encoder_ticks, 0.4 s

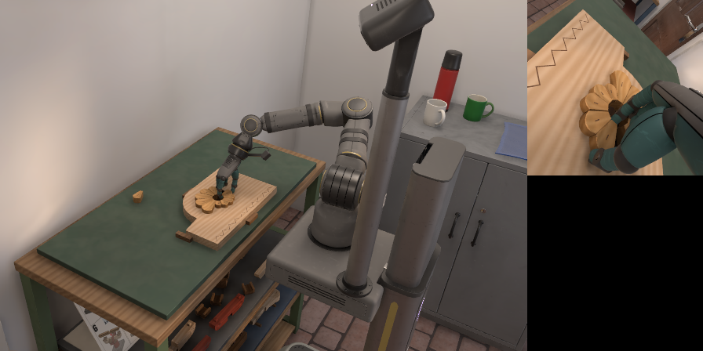R joints -97 -67 -94 118 -40 52 -57, 413 6 56, -1 0 -100, 26 96 0, 22, tips 13 15 105, 12 62 105, 5 37 57. Torso joints 568. Base. Camera -276 1124 948, 38 -76 -53, -87 -49 7
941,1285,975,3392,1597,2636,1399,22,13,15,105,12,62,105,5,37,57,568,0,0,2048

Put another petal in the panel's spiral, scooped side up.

942,1286,976,3392,1597,2636,1399,26,13,12,105,12,66,105,5,37,57,568,0,0,2048
